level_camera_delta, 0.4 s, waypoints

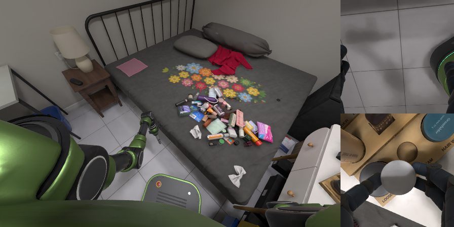R 816 585 -19, 35 93 -12, -32 0 -95, 36, tips 0 -26 145, 12 27 146, -12 27 146. L -129 954 426, 1 100 5, 53 3 -84, 126, tips 0 75 145, 12 -74 147, -12 -74 147. Base. Camera 947, 0 82 57, 100 0 0

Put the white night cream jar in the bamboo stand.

R532542464499517500486t500518495i500486496m500484496 L499500500500500500500 B500500500
